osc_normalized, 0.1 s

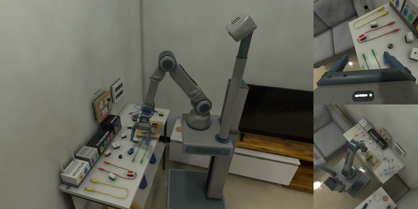R 450 187 134, 16 67 -72, 89 -42 -19, 110. Camera 262 1116 961, 7 -86 -51, -100 -9 1

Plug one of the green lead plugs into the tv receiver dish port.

[-0.031, 0.063, -0.024, -0.035, -0.059, 0.085, -1.00]
